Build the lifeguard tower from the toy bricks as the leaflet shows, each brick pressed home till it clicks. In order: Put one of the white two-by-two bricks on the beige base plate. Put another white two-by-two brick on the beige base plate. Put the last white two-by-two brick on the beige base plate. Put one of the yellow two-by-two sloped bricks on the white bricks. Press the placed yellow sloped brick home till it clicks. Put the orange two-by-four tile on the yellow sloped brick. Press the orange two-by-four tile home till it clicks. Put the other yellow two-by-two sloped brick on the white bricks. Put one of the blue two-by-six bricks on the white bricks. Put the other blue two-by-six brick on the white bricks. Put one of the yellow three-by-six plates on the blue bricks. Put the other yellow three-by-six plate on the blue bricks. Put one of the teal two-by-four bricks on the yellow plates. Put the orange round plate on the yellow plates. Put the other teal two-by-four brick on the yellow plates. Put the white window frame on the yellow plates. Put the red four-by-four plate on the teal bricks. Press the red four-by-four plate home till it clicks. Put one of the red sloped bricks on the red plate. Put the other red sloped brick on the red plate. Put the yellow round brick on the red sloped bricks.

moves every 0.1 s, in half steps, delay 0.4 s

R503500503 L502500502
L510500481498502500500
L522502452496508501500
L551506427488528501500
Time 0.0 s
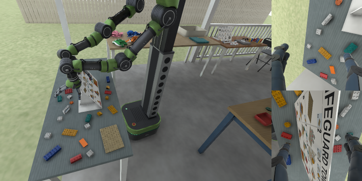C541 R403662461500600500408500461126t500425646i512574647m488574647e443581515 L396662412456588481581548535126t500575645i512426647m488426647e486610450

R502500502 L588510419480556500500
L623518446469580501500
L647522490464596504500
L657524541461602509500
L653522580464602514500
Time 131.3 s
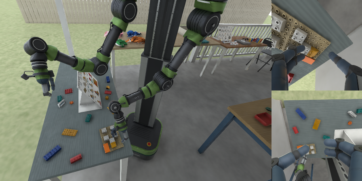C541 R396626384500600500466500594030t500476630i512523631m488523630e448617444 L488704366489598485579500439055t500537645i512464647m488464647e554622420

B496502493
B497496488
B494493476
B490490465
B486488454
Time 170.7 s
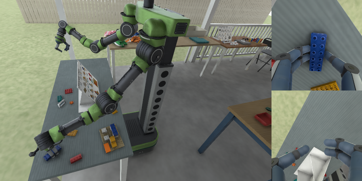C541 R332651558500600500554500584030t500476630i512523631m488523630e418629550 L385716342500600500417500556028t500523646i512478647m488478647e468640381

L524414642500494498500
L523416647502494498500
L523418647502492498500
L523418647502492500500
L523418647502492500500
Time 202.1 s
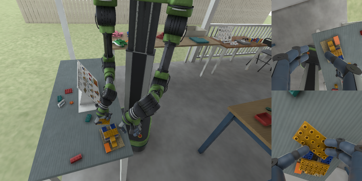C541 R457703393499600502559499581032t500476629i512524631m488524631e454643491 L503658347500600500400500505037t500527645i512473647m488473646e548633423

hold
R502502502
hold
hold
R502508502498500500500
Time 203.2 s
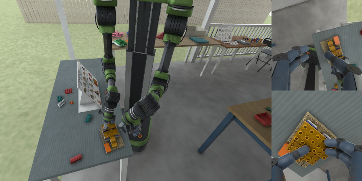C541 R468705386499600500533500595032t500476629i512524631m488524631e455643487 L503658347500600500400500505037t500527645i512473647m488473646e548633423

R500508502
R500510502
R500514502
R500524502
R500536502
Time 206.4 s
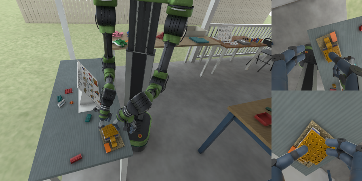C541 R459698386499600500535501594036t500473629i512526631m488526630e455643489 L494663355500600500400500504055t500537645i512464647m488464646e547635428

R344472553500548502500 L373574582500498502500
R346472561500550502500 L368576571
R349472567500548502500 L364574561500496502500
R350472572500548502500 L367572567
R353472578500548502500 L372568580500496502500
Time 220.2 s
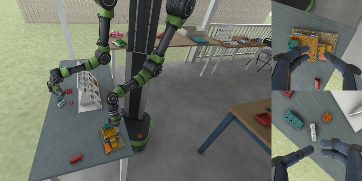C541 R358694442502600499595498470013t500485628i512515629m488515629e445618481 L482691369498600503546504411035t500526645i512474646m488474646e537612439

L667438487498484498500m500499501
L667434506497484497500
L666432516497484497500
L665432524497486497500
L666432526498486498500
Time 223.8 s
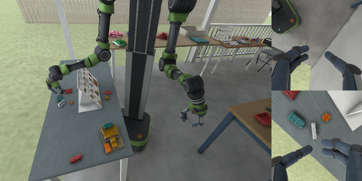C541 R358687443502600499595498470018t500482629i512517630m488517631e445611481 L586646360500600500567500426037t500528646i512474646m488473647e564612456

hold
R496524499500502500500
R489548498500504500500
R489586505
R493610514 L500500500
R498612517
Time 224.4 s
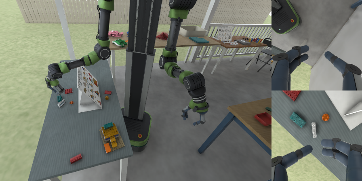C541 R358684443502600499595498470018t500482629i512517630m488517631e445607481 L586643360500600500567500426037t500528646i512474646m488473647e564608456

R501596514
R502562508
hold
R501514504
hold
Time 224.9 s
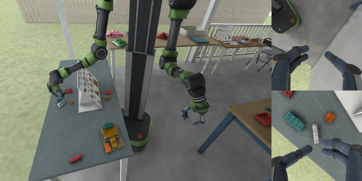C541 R356699444502600500595498468018t500482629i512517630m488517631e439606477 L586643360500600500567500426037t500528646i512474646m488473647e564608456

hold
hold
R500512502
R500524500
R502530500
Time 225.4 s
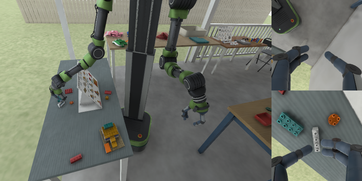C541 R356707445502600499595498468018t500482629i512517630m488517631e435605476 L586643360500600500567500426037t500528646i512474646m488473647e564608456

R502530500
R502522502
R500516502
R500510502
hold
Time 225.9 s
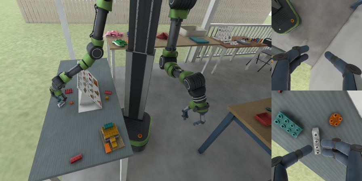C541 R356710445502600500595498468018t500482629i512517630m488517631e434605474 L586643360500600500567500426037t500528646i512474646m488473647e564608456

hold
hold
hold
Rt500505500i500495500m500495500
hold
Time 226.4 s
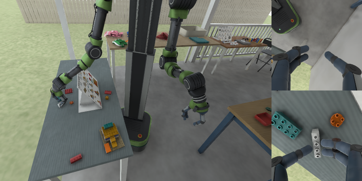C541 R356713445502600500595498468018t500482629i512517630m488517631e431604473 L586643360500600500567500426037t500528646i512474646m488473647e564608456

Rt500505500m500495500
Rt500505500i500495500m500495500
Rt500505500i500495500m500495500
Rt500502498i500499499m500498498
Rt500507495i500495496m500494496
Rt500512491i500491494m500490494
Rt500513490i500489493m500489493
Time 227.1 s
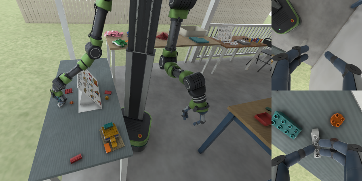C541 R356712445502600500595498468008t500488630i512512631m488512631e431604473 L586643360500600500567500426037t500528646i512474646m488473647e564608456

R500498502t500514490m500488493
R500494502i500489494
R500488502
R500476500
R495460495
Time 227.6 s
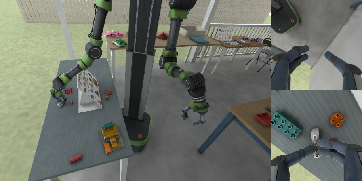C541 R356712445502600499595498468006t500489629i512512631m488512631e431604473 L586643360500600500567500426037t500528646i512474646m488473647e564608456

R487456476
R473466453
R472492441
R482522447
R495534466
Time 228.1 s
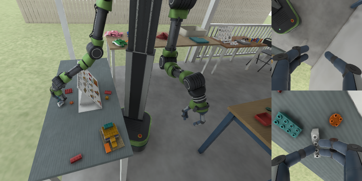C541 R356709445502600499595498468006t500489629i512512631m488512631e434605475 L586643360500600500567500426037t500528646i512474646m488473647e564608456

hold
R503514495
hold
hold
hold
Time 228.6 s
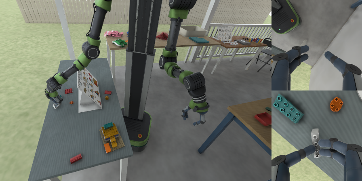C541 R352708436502600500595498468006t500489629i512512631m488512631e427602468 L586643360500600500567500426037t500528646i512474646m488473647e564608456

hold
R502506502501500506500
R504512501502500510500
R506516501
R504514499
R502512500
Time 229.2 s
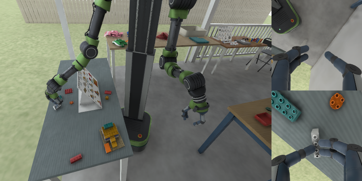C541 R352709435502600500595498468006t500489629i512512631m488512631e425601467 L586643360500600500567500426037t500528646i512474646m488473647e564608456

R500510500
hold
hold
hold
hold
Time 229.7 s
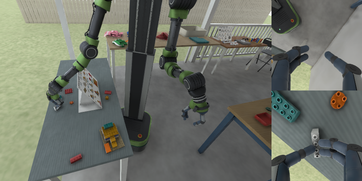C541 R353712435498600501595502468006t500489629i512512631m488512631e425601466 L586643360500600500567500426037t500528646i512474646m488473647e564608456

Rt500507496i500494497m500494497
R500500502t500499500i500499500m500499500
R500498502t500498500i500502500m500502500
R500496502t500497500i500503500m500503500
R502492502t500496500i500504500m500504500
R500488502
R502478502i500501500
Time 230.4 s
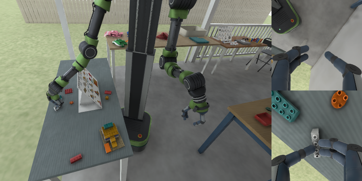C541 R353712435498600501595503468006t500489629i512512631m488512631e424600466 L586643360500600500567500426037t500528646i512474646m488473647e564608456

R500470500
R502474502
Rt500499501
hold
hold
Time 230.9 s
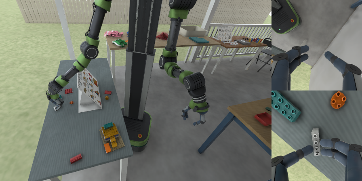C541 R353710435497600501595503468014t500484629i512515631m488516631e426601467 L586643360500600500567500426037t500528646i512474646m488473647e564608456

hold
hold
hold
R499472504500508500500t500493500i500508500m500507500
R502448508500522500500
R503442514500552500500i500506500
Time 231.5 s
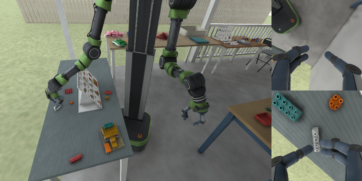C541 R353707435498600501595503468015t500483630i512515631m488516631e430603469 L586643360500600500567500426037t500528646i512474646m488473647e564608456

R506458517498582498500
R504474518498604498500
R502484516498616498500
R502490516500620498500
R502492516500622498500
R504492518500622498500
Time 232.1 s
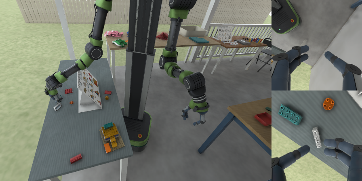C541 R353699437498600501586502449029t500477630i512523631m488522631e432604471 L586643360500600500567500426037t500528646i512474646m488473647e564608456

R504492518500622498500
R504492518499622496500
R502492518497622497500
R504492518498622498500
R504490518498618498500
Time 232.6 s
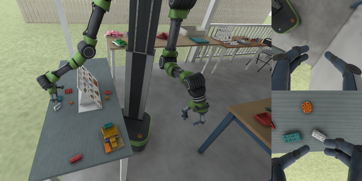C541 R354697439499600500524500403029t500476630i512523631m488523631e421598464 L586643360500600500567500426037t500528646i512474646m488473647e564608456

R504490520498608498500
R504490520500590498500
R503494516500562500500
hold
R503500503
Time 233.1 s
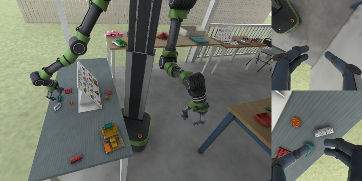C541 R354695442498600499445498416029t500476630i512523631m488523631e409592462 L586643360500600500567500426037t500528646i512474646m488473647e564608456

hold
hold
hold
R500502502
R500512502e498508500 L502512502e500510500
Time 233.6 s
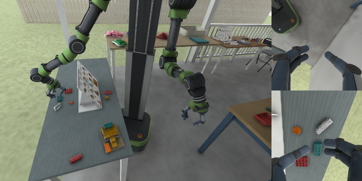C541 R355694445498600499416498445029t500476630i512523631m488523631e407592465 L586643360500600500567500426037t500528646i512474646m488473647e564608456

R500528502e498526500 L502530502e500526500
R500546502e498542500 L500548502e500544500
R502556502e498554500 L500558502e500554500
R500554502e502556502 L500554502e500556500
R500540500e502544502 L500540502e500542500
hold
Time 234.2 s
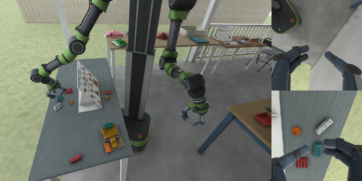C541 R355696445498600499416498446029t500476630i512523631m488523631e407593465 L586646360500600500567500426037t500528646i512474646m488473647e564609456

hold
R502504502
L502504502
hold
hold
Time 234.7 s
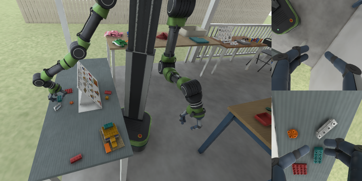C541 R355704444498600499416498446029t500476630i512523631m488523631e407602465 L586653360500600500567500426037t500528646i512474646m488473647e564618456

hold
R523514521
R548528540
R581532550500500498500
R596528546
R591534531
R569546517
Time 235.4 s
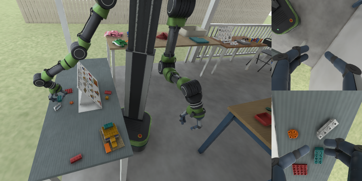C541 R356705446498600499416498446029t500476630i512523631m488523631e408603466 L586654360500600500567500426037t500528646i512474646m488473647e564618456

R542542505
hold
R508514500
hold
hold
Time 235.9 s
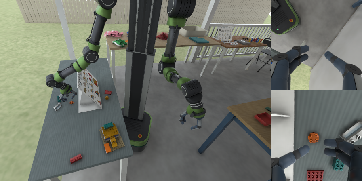C541 R372712452499600499416499445029t500476630i512523631m488523631e425612473 L586654360500600500567500426037t500528646i512474646m488473647e564618456

hold
hold
hold
hold
R500502500
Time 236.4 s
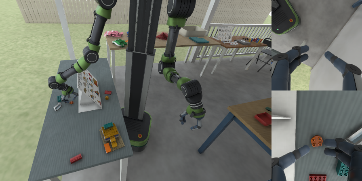C541 R373715452499600499416499445029t500476630i512523631m488523631e425612473 L586654360500600500567500426037t500528646i512474646m488473647e564618456

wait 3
R500514500
R500524500
R500530500
R500528500498500500500
R500522502
R500516502
hold
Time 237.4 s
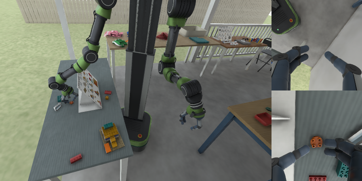C541 R373716452499600499416499445029t500476630i512523631m488523631e424612472 L586654360500600500567500426037t500528646i512474646m488473647e564618456

hold
hold
hold
Rt500505500i500496500m500495500
Ri500495500
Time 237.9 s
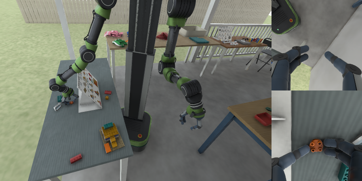C541 R373720452499600498416498445029t500476630i512523631m488523631e420610471 L586654360500600500567500426037t500528646i512474646m488473647e564618456

Rt500506500i500495500m500494500
Rt500506500i500495500m500494500
Rt500506500i500495500m500499499
Rt500501500i500498500
Rt500506496i500496498m500494497
Rt500512492i500491495m500490496
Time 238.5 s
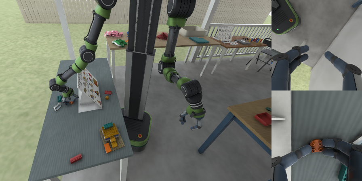C541 R373720452499600498416498446021t500481630i512519631m488519631e420610471 L586654360500600500567500426037t500528646i512474646m488473647e564618456

Rt500516489i500488493m500487494
Rm500488494
hold
R500502502
hold
R500500502
Rt500513492i500491495m500490496
R502498500t500511493i500492496m500491496
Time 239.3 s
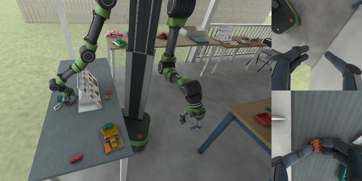C541 R373720452499600499416498446018t500482630i512517631m488517630e420610471 L586654360500600500567500426037t500528646i512474646m488473647e564618456

R502498500t500508495
R502496500
R500494502
R500492502
R500486500
R499472494t500509495i500492496m500491496
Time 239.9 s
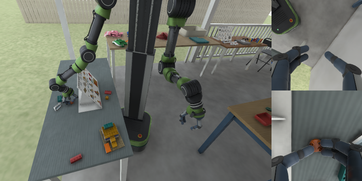C541 R373720452499600498416498446013t500486627i512516630m488516630e421610471 L586654360500600500567500426037t500528646i512474646m488473647e564618456

R498460480500498500500
R495456450500494500500
R493462415500484500500
R497474388500468500500
R508488373500450500500
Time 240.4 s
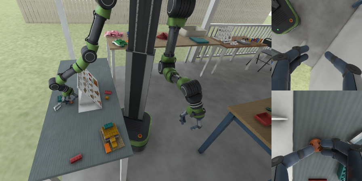C541 R373717452499600499416498446013t500486627i512516630m488516630e423611472 L586654360500600500567500426037t500528646i512474646m488473647e564618456

R522496368500432500500
R537498371500420500500
R553492378500410500500
R565486389498406500500t500510494i500491495m500490495
R578480401498404500500
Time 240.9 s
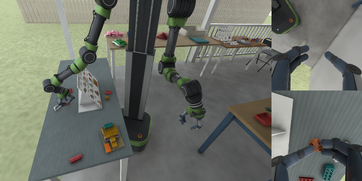C541 R372710436499600499424498434013t500486627i512516631m488516631e421609465 L586654360500600500567500426037t500528646i512474646m488473647e564618456

R589474410498404500500t500511494i500490495
R597470419500404500500
R602466424500404500500
R606464431500404500500t500511493i500489494m500489494
R610464434498404500500
